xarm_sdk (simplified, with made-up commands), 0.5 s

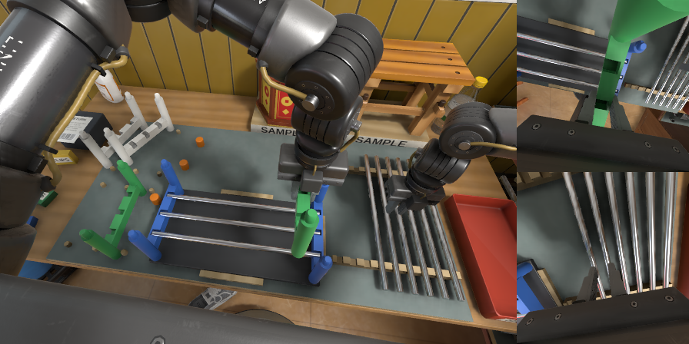R 482 -307 116, 0 -1 -100, 2 -100 1, 20. L 390 -41 281, -1 0 -100, 1 -100 0, 24. Base. Head 9 54. Camera 122 10 717, 58 9 -81, 15 -99 0
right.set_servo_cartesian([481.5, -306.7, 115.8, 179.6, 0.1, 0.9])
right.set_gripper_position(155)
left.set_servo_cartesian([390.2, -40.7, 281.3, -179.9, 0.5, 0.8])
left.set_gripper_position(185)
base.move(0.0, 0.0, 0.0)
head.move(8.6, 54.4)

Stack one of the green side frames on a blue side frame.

right.set_servo_cartesian([481.1, -306.5, 115.8, 179.6, 0.1, 1.0])
left.set_servo_cartesian([391.9, -106.7, 264.2, -180.0, 0.5, 0.8])
left.set_gripper_position(0)
